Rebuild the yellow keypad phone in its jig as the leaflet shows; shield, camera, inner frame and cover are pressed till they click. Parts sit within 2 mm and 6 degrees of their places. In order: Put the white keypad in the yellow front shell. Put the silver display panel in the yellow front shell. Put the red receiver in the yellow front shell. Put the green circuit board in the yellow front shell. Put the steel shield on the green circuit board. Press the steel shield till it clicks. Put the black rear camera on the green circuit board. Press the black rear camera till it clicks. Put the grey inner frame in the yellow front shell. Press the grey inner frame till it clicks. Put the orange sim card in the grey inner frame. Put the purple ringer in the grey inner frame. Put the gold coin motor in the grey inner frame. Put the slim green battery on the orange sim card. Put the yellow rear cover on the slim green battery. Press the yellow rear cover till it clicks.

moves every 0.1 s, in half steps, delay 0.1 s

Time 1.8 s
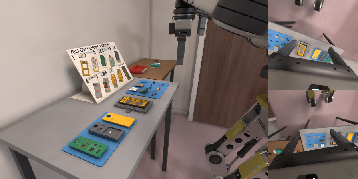C523 R582511446500600500471500404110e625470502 L543529386500600500471500404110e546493316

hold
B504500499
B516500497
B531500493
B545500490
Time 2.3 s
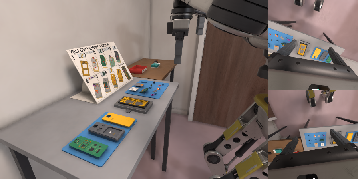C523 R580511447500600500470500404110e623470503 L540529387500600500471500404110e544493317

B554499488
B559499487
B558499487
B553500488
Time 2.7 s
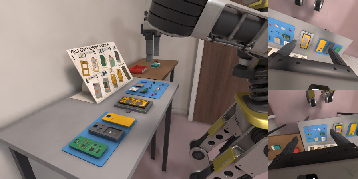C523 R556512458500600500466500406110e602470513 L514529400500600500467500406110e514493330

B544500491
B532500493
B517500496
hold
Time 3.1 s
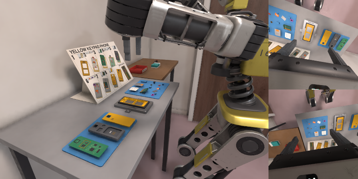C523 R544512465500600500464500407110e592470517 L501529407500600500465500406110e501493337

hold
hold
hold
hold
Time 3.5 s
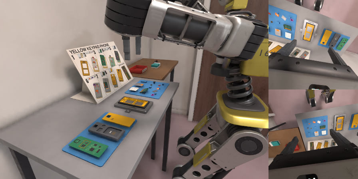C523 R545511464500600500464500407110e591470518 L501529407500600500465500406110e500493337

hold
hold
R497502500500502500500
R490504500500508500500
R479512501500516500500e483508499
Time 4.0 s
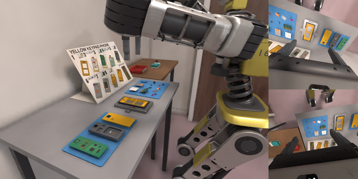C523 R544512464500600500464500407110e591470518 L501529407500600500465500406110e499493337

R463520501500528500500e469516501
R449530503499538502500e457524499
R438542501499548502500e450530495
R429554499500558503500e443540495
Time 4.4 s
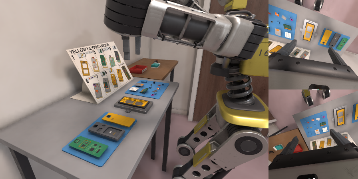C523 R537516465500600500447500415110e585472518 L501529407500600500465500406110e499492337

R423564500500564503500e437552493
R423574497499568502500e436558490
R424586495499572502500e439564487
R428594494499574502500e441570484
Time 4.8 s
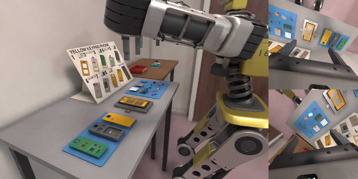C523 R519531464499600500411499454110e569486515 L501529407500600500465500406110e499493337

R433598490499572502500e447578483
R443598488499568502500e454580481
R454598486500564500500e464578481
R466590485500558500500e471574482
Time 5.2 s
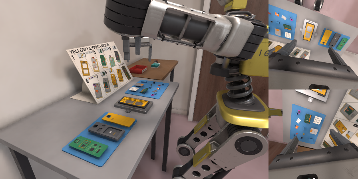C523 R507549463499600500400499498110e560499512 L501529407500600500465500406110e499493337

R474580487500550500500e481560485
R483566489500540500500e485550483
R489548491500530500500e490542487
R494526495500518500500
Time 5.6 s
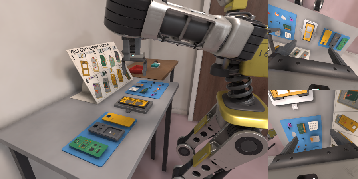C523 R501568460500600500407500538110e555514508 L501529407500600500465500406110e499492337

hold
hold
R500500500
hold
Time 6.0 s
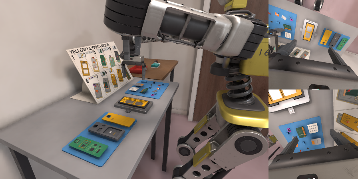C523 R501570459500600500409500542110e555515507 L501529407500600500465500406110e499492337

R500502500500500500486
R500514500 L493512487500486500500
R500528500500500500471 L482526468500470500492
R501542498 L469542447500444500500
R501550498499500502485 L458554431500420500486
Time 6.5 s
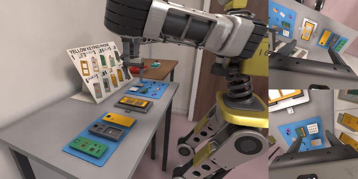C523 R501574459500600500409500542070e555518507 L498533402500600500479500402102e501495330

R500552500 L456560426500404500500
R500546500 L457558429500400500494
R501534498502500501500 L460554435500400500500
R500522500 L463552434500398500494
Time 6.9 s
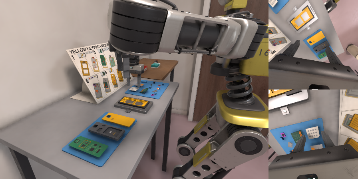C523 R501585459500600500409500542054e555522506 L489545387500600500547500412090e506502317

R500512500 L463550437500398500500e528516456
R500504500500500500460 L465548438500400500494e528514459
R500500500500500500460 L464546440499400502500e526512464
R500498500500500500460 L465548438499398502494
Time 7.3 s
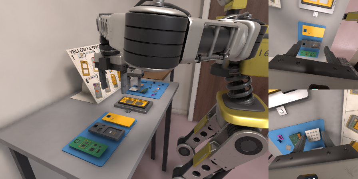C523 R501587459499600500409499542043e555523506 L481556374500600500595500467078e512505308

R500500500500500500490 L464550440500398500500
R499500502500500500490 L462552436500398500494
R500500500500500500490 L460554432500400500500
R500500500 L458558428499400502494
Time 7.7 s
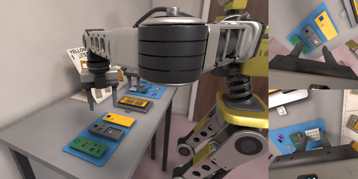C523 R501587459499600500409499542043e555523506 L473567361500600500591500541066e516509302

L458560431499408502500
L462560436500420500500
L474554456502446501500
L488544480500474503500
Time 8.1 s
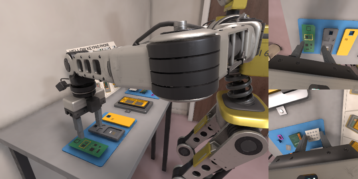C523 R501587459499600500409499542043e555523506 L465579346501600500549500587060e518513300

L498524496499492502500
L500508500
hold
hold
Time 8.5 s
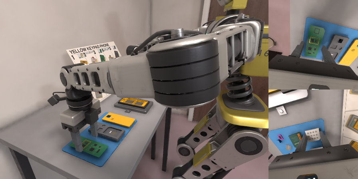C523 R501587459499600500409499542043e555523506 L464584345500600500543500590060e518514300

R501478493
R502460481
R507460447
R512476412
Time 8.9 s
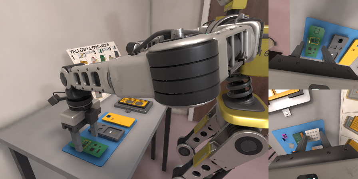C523 R501581454499600500409499542043e553521505 L464584345500600500543500590060e518514300

R514488393
R515496389
R517502390
R515504392
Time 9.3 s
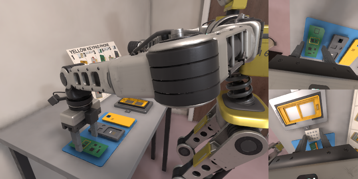C523 R504579434499600500409499542043e546521495 L464584345500600500543500590060e518514300

R512508402
R511512419
R506520451
R503524480
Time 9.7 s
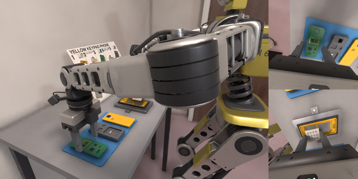C523 R506582414499600501409499542043e540523478 L464584345500600500543500590060e518514300

R501518496
hold
hold
hold
R499506502498502499500
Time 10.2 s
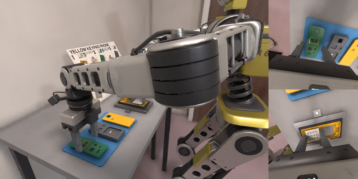C523 R507584413499600500409499542043e540525478 L464584345500600500543500590060e518514300

R499512502
R500510500
R500504500
hold
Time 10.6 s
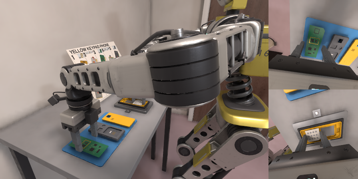C523 R506586414500600500410500543043e540525478 L464584345500600500543500590060e518514300

hold
R502500501
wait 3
R500500500500498500500
hold
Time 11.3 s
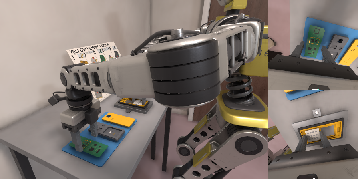C523 R507586414500600500410500543043e540526478 L464584345500600500543500590060e518514300

R501500498
hold
hold
hold
R500500500500500500510
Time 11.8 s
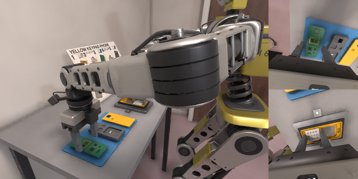C523 R507586414500600500409500542043e540526478 L464584345500600500543500590060e518514300

R500500500500500500504
hold
hold
hold
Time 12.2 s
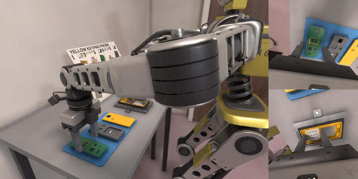C523 R507586414500600500409500542047e540526478 L464584345500600500543500590060e518514300

hold
R500480510
R500462526
R502466561
R503480595
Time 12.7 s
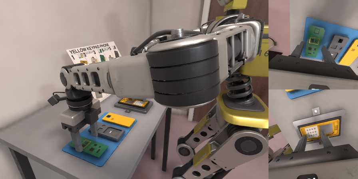C523 R507581417500600499409500542047e541523484 L464584345500600500543500590060e518514300

R504492613
R504498616500500500505
R505500615
R503500615501500498500
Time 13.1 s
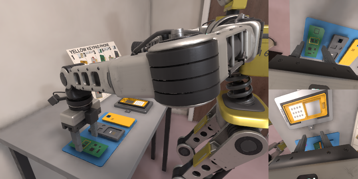C523 R508580441499600499409500542047e552521502 L464584345500600500543500590060e518514300

R503502615
R504502613501500498515
R504504606
R503508595
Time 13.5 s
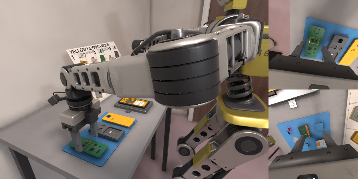C523 R509580465500600500409500542062e564520515 L464584345500600500543500590060e518514300

R503518564
R501522534
R500516513
hold
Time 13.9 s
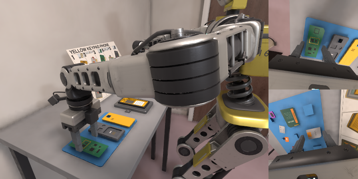C523 R509583477500600500409500542062e568521518 L464584345500600500543500590060e518514300

hold
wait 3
R501500498
hold
hold
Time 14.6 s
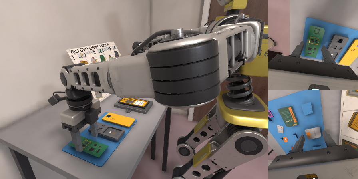C523 R510584477500600500409500542062e568521518 L464584345500600500543500590060e518514300

hold
R500508500
R500516500499502502500
R500518500
R500514500
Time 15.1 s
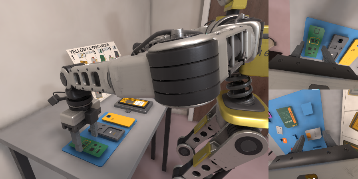C523 R510586477500600499410500543062e569522518 L464584345500600500543500590060e518514300

hold
hold
R500500500500500500460
R500500500500500500460
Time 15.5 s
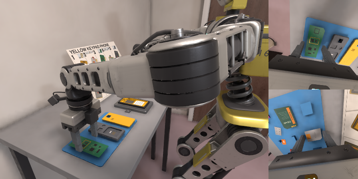C523 R510587477500600499410500543057e569522518 L464584345500600500543500590060e518514300

R500500500500500500460
R500500500500500500490
R500500500500500500490
R500500500500500500490
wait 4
R498478496
R495456483
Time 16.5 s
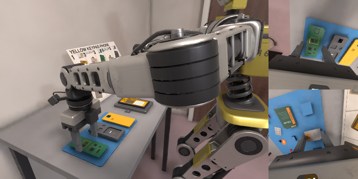C523 R510586477500600499410500543051e568522518 L464584345500600500543500590060e518514300

R486454447
R479470411e441486455
R474486392
R473496386
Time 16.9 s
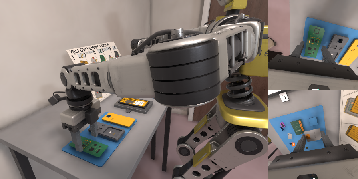C523 R506579464500600500410500543051e562519514 L464584345500600500543500590060e518514300

R473500386
R473500386
R473500386
R474502389
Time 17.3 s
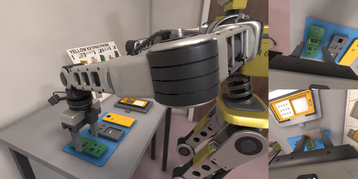C523 R500579437500600500410500543051e545520493 L464584345500600500543500590060e518514300

R478510400
R481518418
R488526452
R495528481
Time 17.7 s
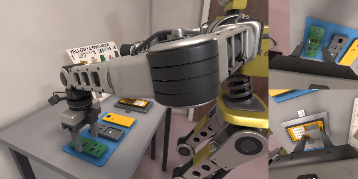C523 R496582419500600500410500543051e539522477 L464584345500600500543500590060e518514300

R498518496
hold
hold
hold
R499506502
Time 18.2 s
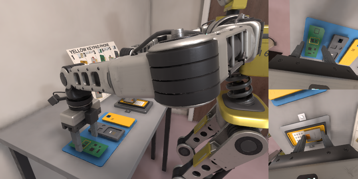C523 R495584419500600499410500543051e539523476 L464584345500600500543500590060e518514300

R499512502
R500510500
hold
hold
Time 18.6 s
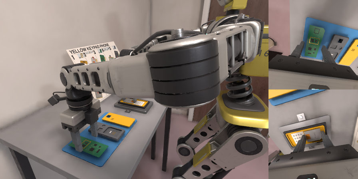C523 R495586419500600499410500543051e539524476 L464584345500600500543500590060e518514300

R500500500501498498510
R500500500501498498503
R500500500500500500500
hold
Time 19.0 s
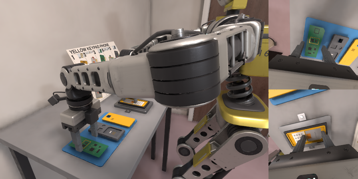C523 R495586419500600500410500543054e539524476 L464584345500600500543500590060e518514300

hold
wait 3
R505478507500498500500
R513460518500494500500
R534462548500480500500
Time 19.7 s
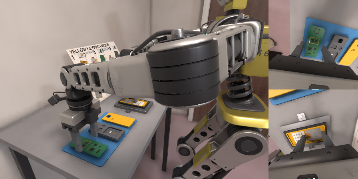C523 R496585419500600500409500542054e539523477 L464584345500600500543500590060e518514300

R555480575500466500500
R567492592500456500500
R570498595501448498492
R570500592501442498500
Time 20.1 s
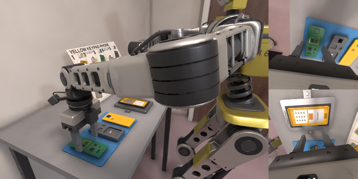C523 R508579436499600500401499517054e549520499 L464584345500600500543500590060e518514300

R570500592501438498486
R570502595500438497500
R570502595500440497494
R570502595501442498500
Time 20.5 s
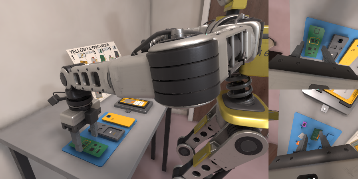C523 R522579455500600500404500473034e566518517 L464584345500600500543500590060e518514300

R568502594500444500495
R565506588500452500500
R558510578501464498494
R538520551501478498500
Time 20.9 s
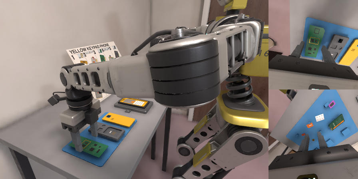C523 R535579472499600499418499442029e583516527 L464584345500600500543500590060e518514300

R520526526501488498500
R508518509
hold
hold
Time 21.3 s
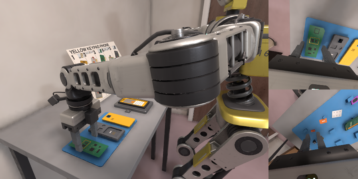C523 R541583479500600500426500433023e592517529 L464584345500600500543500590060e518514300

R498516499500502500500
R497530500500504500500
R499532502
R500522500
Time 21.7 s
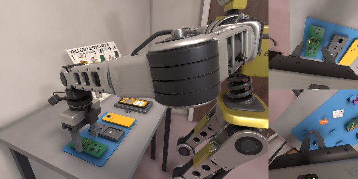C523 R540587480500600500424500435023e591519529 L464584345500600500543500590060e518514300

R500512500
R500504500
hold
R501500498500500500477
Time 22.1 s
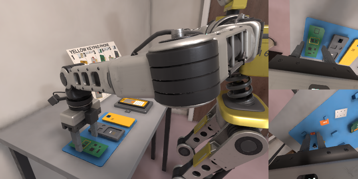C523 R540590480500600500424500435023e591519529 L464584345500600500543500590060e518514300

hold
R500500500
hold
hold
hold
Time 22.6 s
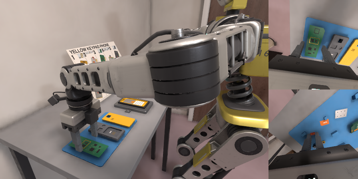C523 R540590479500600500424500435015e591519529 L464584345500600500543500590060e518514300

R500476500e502480504
R497452495500504500500e496474502
R474442472500526500500
R450450444500554500500 L500502500
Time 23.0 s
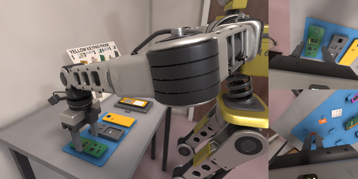C523 R539582477500600500420500441015e588516528 L464584345500600500543500590060e518513300

R436470430500578500500
R433488423500594500500
R436498426498600499500
R440500431499600502500e425506447
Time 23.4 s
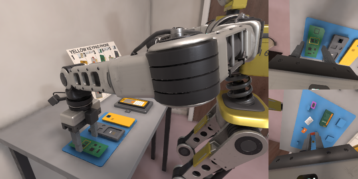C523 R525578462501600500400501501015e568518519 L464584345500600500543500590060e518513300

R443500434500600503500e433506446 Le499494502
R445500435502602501500e438508443
R445500435500602500500
R443500436499602502500
